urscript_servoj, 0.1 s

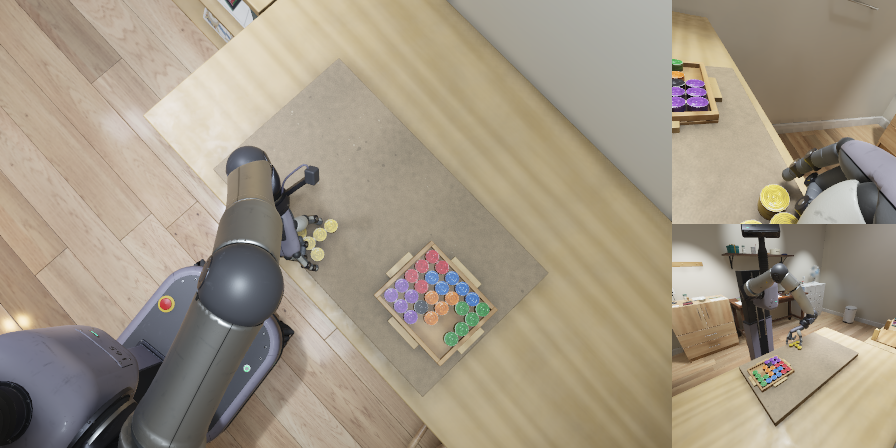R joints 118 -3 28 93 126 82 38, 431 -135 47, 30 -46 -84, -84 -54 0, 48, tips 13 -2 104, 13 80 105, 5 36 62, -8 34 55. Torso joints 733. Base. Camera 381 -213 998, 11 8 -99, 61 -79 1
servoj([2.0667, -0.0611, 0.4807, 1.6308, 2.2031, 1.4288, 0.6695])
rq_move(104)
set_thumb([0.013, -0.002, 0.104])
set_index([0.013, 0.080, 0.105])
set_middle([0.005, 0.036, 0.062])
set_ring([-0.008, 0.034, 0.055])
set_torso([0.733])
set_base([0.000, 0.000, 0.0000])

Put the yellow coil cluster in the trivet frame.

servoj([2.0479, -0.0669, 0.4741, 1.6237, 2.1980, 1.4165, 0.6761])
rq_move(105)
set_middle([0.005, 0.037, 0.062])
set_base([0.000, 0.000, -0.0001])
